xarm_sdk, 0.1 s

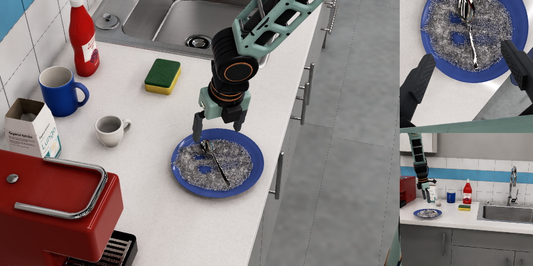R 295 -474 118, 3 -21 -98, -99 11 -6, 80. Camera 766 356 1074, -32 -62 -71, -88 48 -2
arm.set_servo_cartesian([295.4, -473.7, 117.9, -176.7, -12.1, -96.8])
arm.set_gripper_position(845)

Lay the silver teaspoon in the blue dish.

finish()
